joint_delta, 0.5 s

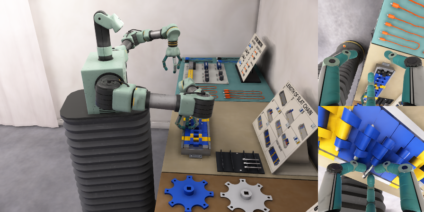R joints 82 12 -98 108 -131 101 -13, 400 16 38, 0 0 -100, -20 -98 0, 22, tips 0 -20 133, 14 9 132, -17 9 133. L joints 111 79 -98 108 -127 126 20, 388 464 213, 0 0 -100, 83 56 0, 72, tips 0 44 146, 38 -22 147, -38 -22 146. Torso joints 397. Base. Camera 173 -1205 807, 6 89 -45, 100 -9 -4

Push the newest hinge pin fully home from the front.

R507499504513503508509505t500499500i504502501m498501500 L500500500500500500500501t500500500i500500500m501500500 B500500500
